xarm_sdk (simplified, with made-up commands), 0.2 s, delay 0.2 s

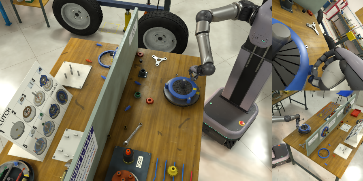R 470 -191 79, -2 -4 -100, -45 -89 5, 3, tips 14 26 90, 16 47 92, 5 37 56, -8 35 50. Base. Camera 1463 282 1244, -46 -43 -78, -69 73 0
arm.set_servo_cartesian([469.7, -191.4, 79.0, 177.1, 0.0, -26.6])
arm.set_gripper_position(29)
arm.move_thumb(13.8, 26.5, 90.5)
arm.move_index(15.8, 46.8, 92.4)
arm.move_middle(5.4, 36.9, 56.0)
arm.move_ring(-8.2, 34.8, 49.6)
base.move(0.0, 0.0, 0.0)

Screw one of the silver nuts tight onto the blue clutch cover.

arm.set_servo_cartesian([469.6, -190.1, 78.1, 177.0, -0.4, -31.4])
arm.set_gripper_position(3)
arm.move_thumb(17.8, 44.5, 80.5)
arm.move_index(19.8, 29.8, 79.4)
arm.move_ring(-8.2, 35.8, 48.6)
base.move(0.0, -0.1, 0.0)
